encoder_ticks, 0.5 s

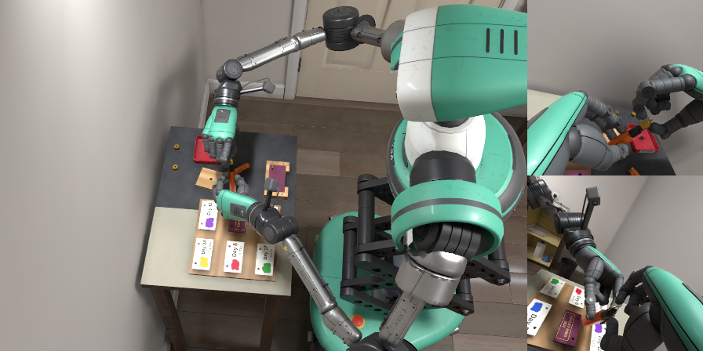R joints 66 44 -61 91 123 -56 -59, 504 -26 850, -11 48 -87, 11 88 47, 11, tips 18 29 107, 17 65 107, 7 44 74, -10 41 66, -21 39 59. L joints 28 44 -45 121 18 -32 99, 497 0 821, 15 -87 -46, -98 -17 0, 10, tips 15 -31 126, 24 -57 126, 5 -56 126, -10 -43 57, -21 -39 54. Torso joints 181. Base. Camera 381 687 1988, 3 -52 -85, -99 -11 4
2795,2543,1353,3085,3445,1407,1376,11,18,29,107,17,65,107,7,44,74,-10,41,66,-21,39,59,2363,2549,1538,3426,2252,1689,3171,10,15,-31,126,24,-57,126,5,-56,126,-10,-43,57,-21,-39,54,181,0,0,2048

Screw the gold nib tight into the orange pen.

2806,2481,1373,2998,3469,1278,1215,11,18,28,107,17,65,107,7,44,74,-10,41,66,-21,39,59,2363,2549,1538,3425,2253,1690,3170,0,17,-56,117,21,-47,122,5,-44,119,-10,-42,57,-21,-39,54,181,0,0,2048
